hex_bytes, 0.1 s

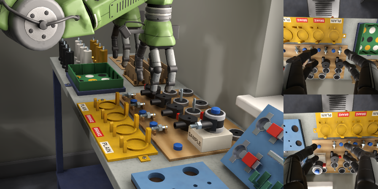R 43 289 844, 0 100 0, -35 0 94, 70, tips 18 -43 146, 18 43 147, -18 43 147, -18 -43 147. L -32 288 1039, 0 100 0, -35 0 94, 70, tips 18 43 147, 18 -43 147, -18 -43 147, -18 43 147. Base. Camera 442, 2 36 93, 100 -5 0

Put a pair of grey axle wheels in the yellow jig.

8048008708008008007228008008008008008008008008008008008008027FF86080080080071E800800800800800800800800800800800800800800800
